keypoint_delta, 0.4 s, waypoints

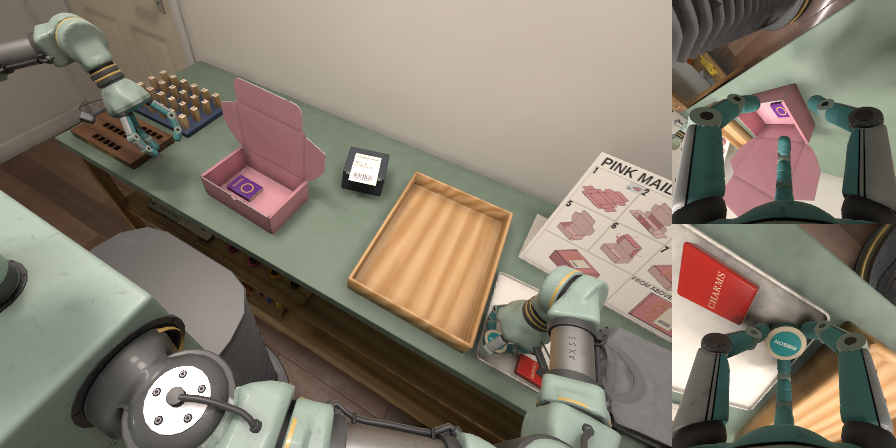R 394 660 195, 0 100 0, -87 0 49, 42, tips 0 -27 147, 27 15 147, -25 15 147. L -390 519 605, 43 87 -25, -75 50 44, 62, tips 0 39 146, 34 -19 146, -34 -19 146. Base. Camera 680, 6 80 60, 100 -7 0

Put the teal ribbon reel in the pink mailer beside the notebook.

R500500500485500509515500491t500512495i485492493m515492493 L500500500497502502503498498t500500500i500500500m500500500 B500500500
